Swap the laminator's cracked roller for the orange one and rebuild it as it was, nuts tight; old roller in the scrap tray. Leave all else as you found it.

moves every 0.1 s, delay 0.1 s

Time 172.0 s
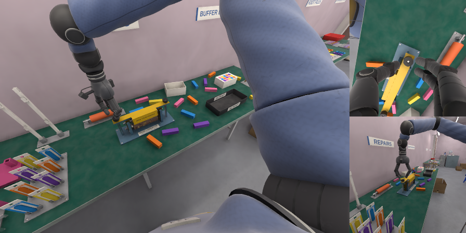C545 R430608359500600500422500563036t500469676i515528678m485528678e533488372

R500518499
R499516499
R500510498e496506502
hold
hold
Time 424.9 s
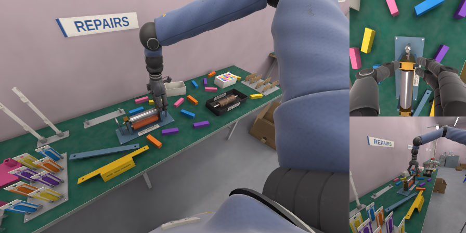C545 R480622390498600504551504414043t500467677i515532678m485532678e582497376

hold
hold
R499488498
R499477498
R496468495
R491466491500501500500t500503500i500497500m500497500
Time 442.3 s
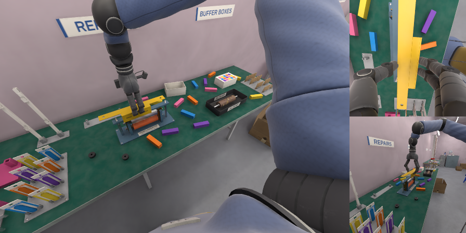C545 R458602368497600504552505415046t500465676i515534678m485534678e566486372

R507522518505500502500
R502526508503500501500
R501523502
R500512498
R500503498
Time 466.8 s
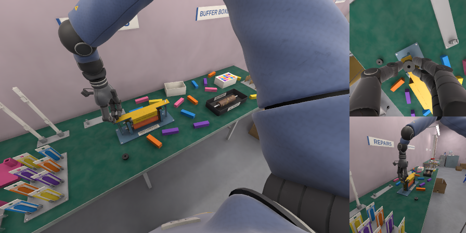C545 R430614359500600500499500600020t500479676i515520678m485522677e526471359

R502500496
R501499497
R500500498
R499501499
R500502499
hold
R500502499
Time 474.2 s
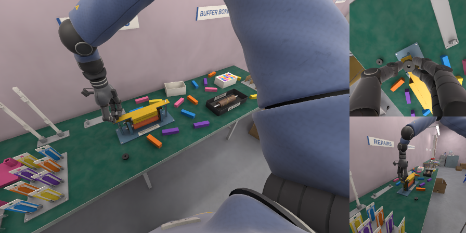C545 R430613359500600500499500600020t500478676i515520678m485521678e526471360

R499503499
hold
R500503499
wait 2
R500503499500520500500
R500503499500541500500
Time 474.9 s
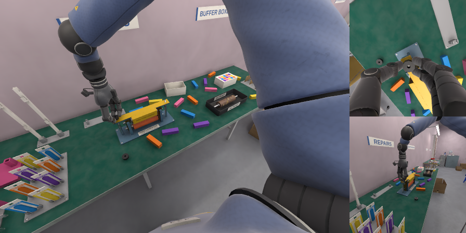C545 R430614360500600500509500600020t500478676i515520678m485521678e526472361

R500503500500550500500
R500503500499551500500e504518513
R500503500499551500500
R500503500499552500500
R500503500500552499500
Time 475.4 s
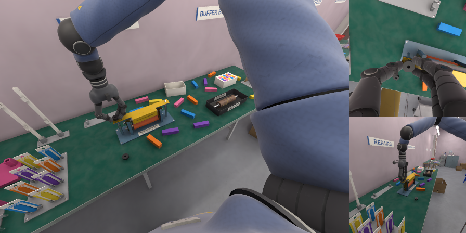C545 R429614360499600500584501554020t500478676i515519677m485521678e529481367

R500503499500552499500e502519512
R500503499500551500500
R500503499500551500500
R500503499499551500500e503518511
R500503499499551500500
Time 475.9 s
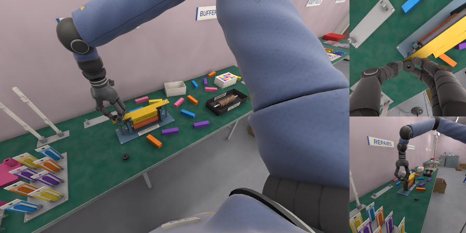C545 R429614360500600500594500465019t500478676i515519677m485521678e531489372

R500503499500551500500
R500503498500552500500e502518509
R499503498500552500500
R499503498500551500500
R499503498500551500500e501518508
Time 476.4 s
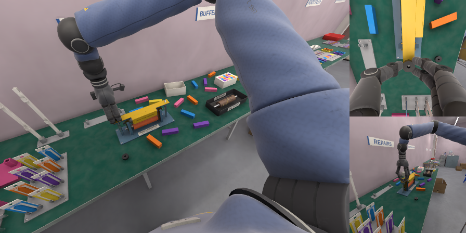C545 R430614361500600500529500404020t500478676i515519677m485521678e532496376

R499503498500552500500
R499503498500551500500
R498503498499551500500e501516507
R498503498499551500500
R498503498500551500500
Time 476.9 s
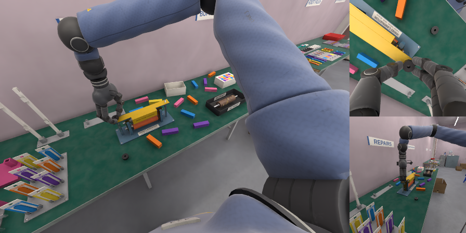C545 R430614360500600500441500419020t500478676i515519677m485521678e534503379

R498503499500551500500e500515505
R498503499500549500500
R498502499500547500500e500512504
R498503499500546500500e499497499
R498503499500546500500e499494498
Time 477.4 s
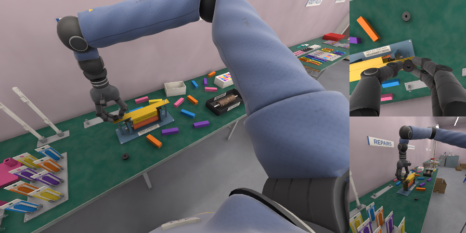C545 R430614360500600500400500492020t500478676i515519677m485521677e534506380

R498502499500546500500t500518493i500489496m500487496
R498503500499547500500t500508497i500495498m500494498e501513505
R498503500500549500500t500499500i500501500m500501500
R499502499500540500500t500499500i500502500m500502500
R500502499500521500500t500498500i500504500m500504500
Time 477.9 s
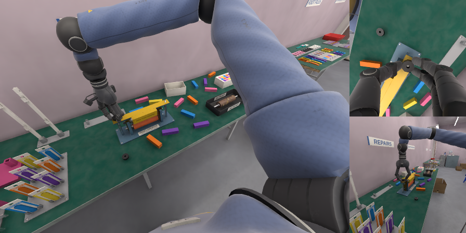C545 R430614360500600500426500567023t500475676i515520677m485522677e534509382

R500501499500506500500t500497500i500505500m500504500
Rt500495500i500508501m500506501
Rt500495500
Rt500497500
Rt500499500m500502500
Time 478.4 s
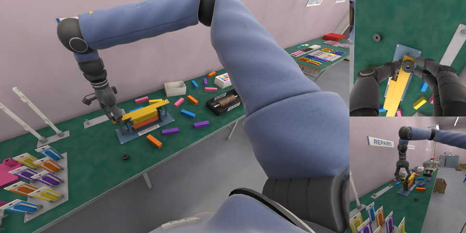C545 R430615360500600500429500571037t500469676i515529678m485528678e534510382

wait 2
R500497498500491500500
R500495499500475500500e502491497
R500493499500463500500e502488496
R500494499501457500500e501489496
R499497499501454500500e500489496
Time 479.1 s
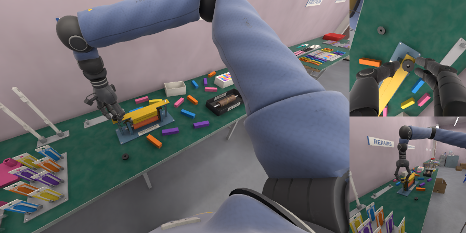C545 R431613360500600500408500539037t500469677i515529678m485529678e534505380

R499498500500451500500
R500499500500450500500
R500499500500450500500e500489496
R500499499501450500500
R499498499501450500500
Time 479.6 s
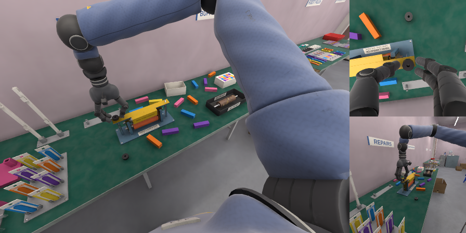C545 R431613360500600500412500453037t500469677i515529678m485529678e534499377

R498499499501450500500e498489494
R498499499500450500500
R499499499500450500500
R499498500500450500500e498487494
R499499499501450500500
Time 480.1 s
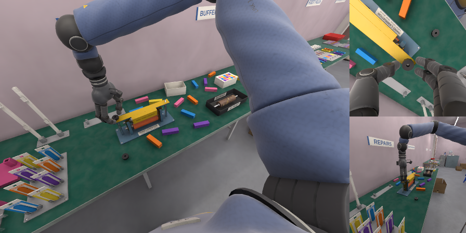C545 R430612360500600500484500401037t500469677i515529678m485529678e532492374

R499499498501450500500
R499499498500450500500e497488493
R499499499500450500500
R499498499501450500500
R500499498500450500500e497486491
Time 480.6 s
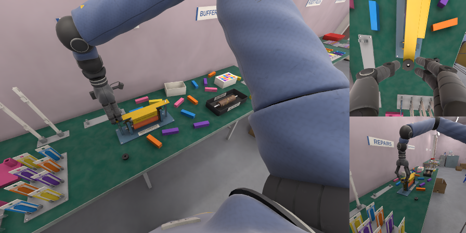C545 R430613360500600500568500427037t500469677i515529678m485529678e530485370

R499499498500450500500
R499498498500450500500
R499499498500450501500e496487491
R500499498500449501500
R501499498501449500500
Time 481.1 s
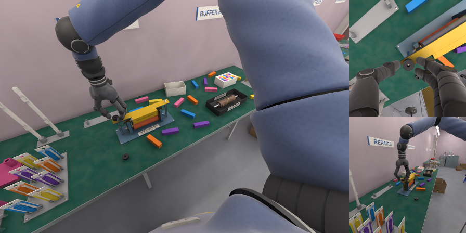C545 R430613360500600500600500510037t500469677i515529678m485529678e528476364

R500498498501448500500
R500499499500448500500e494486488
R500499499500448500500
R500500498500448500500
R500500498500448500500t500508500i500491500m500491500e493487488
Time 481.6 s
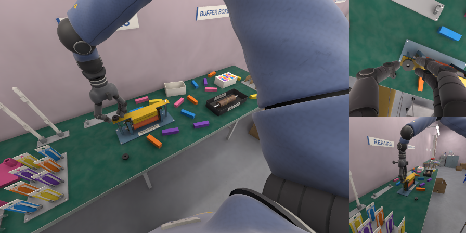C545 R430613360500600500550500587037t500469677i515529678m485529678e525468357

R500500499500448500500t500502500i500498500m500498500
R500500499500454501500i500499500m500499500
R500500499500474501500t500505500i500494500m500495500
R500499499500491500500t500505500i500495500m500495500
Rt500505500i500494500m500494500
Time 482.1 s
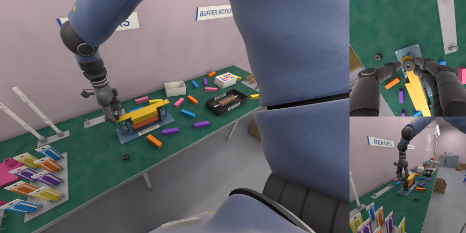C545 R430613360500600500481500598026t500475677i515523678m485523678e522464353

Ri500497499m500498499
R499499499500507500500t500511496i500492497m500493497
R499499499500525500500t500517493i500487495m500489495e502507507
R499499499500543500500t500515494i500489496m500490497
R499498499500551500500t500516494i500488496m500489497
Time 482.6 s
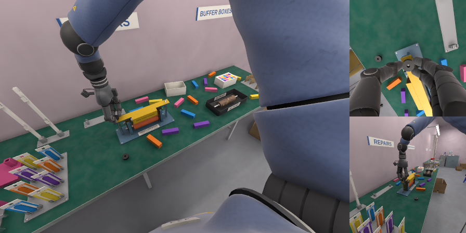C545 R430614360500600500505500600020t500477676i515520678m485520677e523466355

R499498500500552500500t500518493i500486495m500487496
R499498500500552499500t500520492i500485494m500486495e505517514
R499498500500552499500t500521491i500484494m500486495
R499499499500552500500
R499498500500552500500e506516513
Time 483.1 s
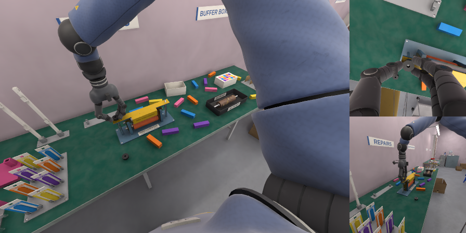C545 R430613360500600500584500555019t500478676i515519678m485519677e528475363

R499498500500552500500
R499498500500552500500
R500498500500552500500e505517512
R500498500500552500500
R500498499500552499500
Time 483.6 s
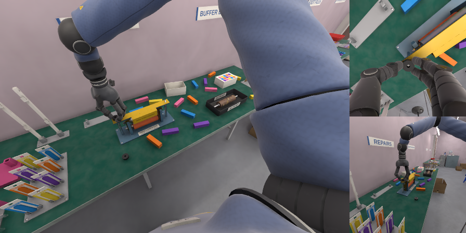C545 R430614360500600500593500464019t500478676i515519678m485519678e530483369

R500498499500551499500e503516510
R500498499500551500500
R500498499500550500500e504514508
R500498499500549500500
R500498499500549500500
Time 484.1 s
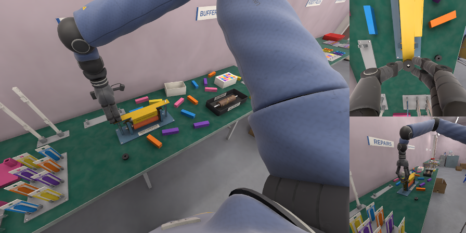C545 R430613360500600500527500404019t500478676i515519678m485519678e532491373

R500498499500550500500e502515508
R500498499500550500500
R500498498500550500500e501513506
R500498498500550500500
R500498498500550499500
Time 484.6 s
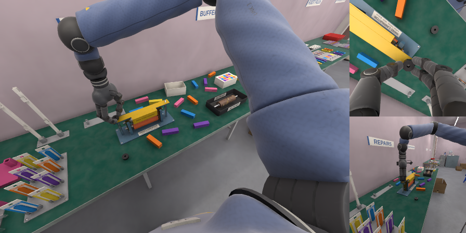C545 R430614360500600500441500419019t500478676i515519678m485519678e534498377

R500498498499550500500e501514506
R499498498500550500500
R499498498500549500500
R499498498500550500500e500513505
R499498498500550500500t500516494i500488496m500489496
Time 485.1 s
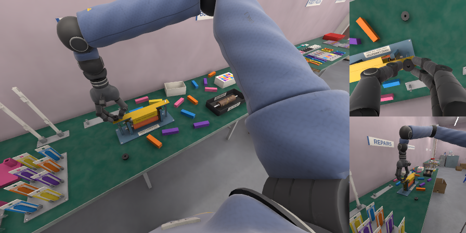C545 R430614360500600500400500496019t500478676i515519678m485519678e534505380

R499498498500550500500t500505498i500496499m500496499e501511504
R499498498499550500500t500499500i500501500m500501500
R499498498499537500500t500498500i500502500m500502500
R500499498500518500500t500497500i500503500m500503500
Rt500497500i500504500m500504500
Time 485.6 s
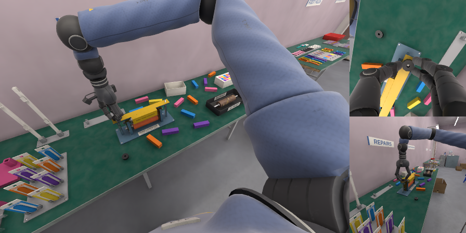C545 R430613360500600500427500568024t500475676i515521678m485521678e534509381

Rt500494500i500508500m500507500
Rt500496500i500506500
R499498499500487500500e499497499
R499498500500467500500
R500497499500454500500e500489496
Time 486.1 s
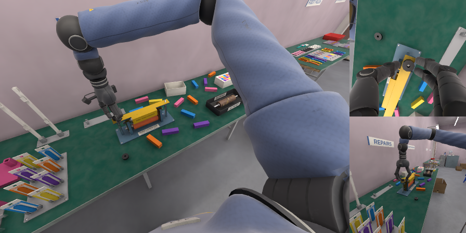C545 R430613360500600500419500559036t500470676i515528678m485528678e534508381

R501498499501451500500
R500497500501450500500
R499498500500450500500e499490496
R499499500500450500500
R499499499501451500500e498488495
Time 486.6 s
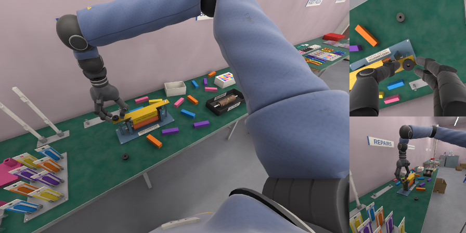C545 R430613360500600499404500473037t500470676i515529678m485529678e534501378

R499499499501451500500
R499498499501450500500e497488494
R499498499500450500500
R499499499500450500500e498488494
R499499499500450500500
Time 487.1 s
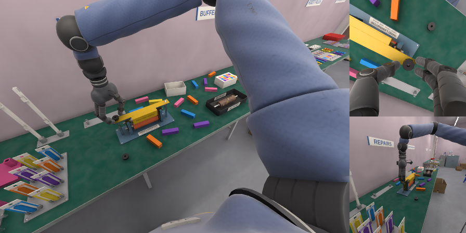C545 R430613360500600500462500408037t500470676i515529678m485529678e533495375

R499498499501450500500
R499499499501451500500e497488493
R499499499500451500500
R499498498500450500500
R499499499500450500500e497487493
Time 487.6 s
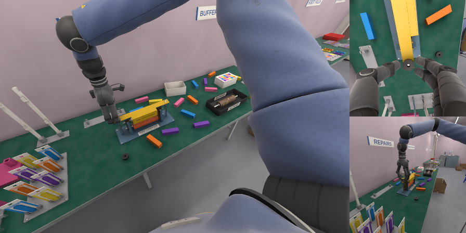C545 R430613360500600500549499413037t500470676i515529678m485529678e531488371

R499499499501451501500
R499499498501450500500e496486491
R500498498500449500500
R499498498500449500500e495485490
R500499499500448500500
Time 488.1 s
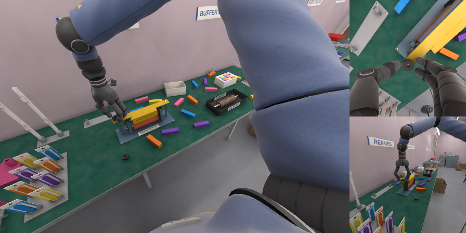C545 R430613360500600500599500486037t500470676i515529678m485529678e529479366

R500499498500448500500
R500499498500448500500e496487489
R500498498500448501500
R500499498500448501500e494485487
R500500499501448500500
